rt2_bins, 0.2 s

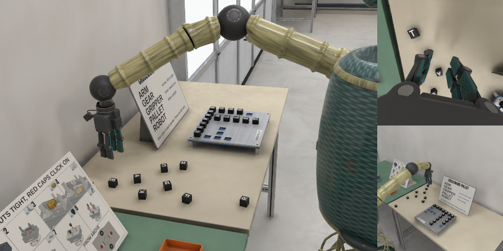R 866 186 121, -1 0 -100, 3 -100 0, 42. Base. Camera -72 1139 833, 49 -76 -43, -85 -52 -4

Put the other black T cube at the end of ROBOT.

0 139 165 116 128 127 177 159 128 128 128
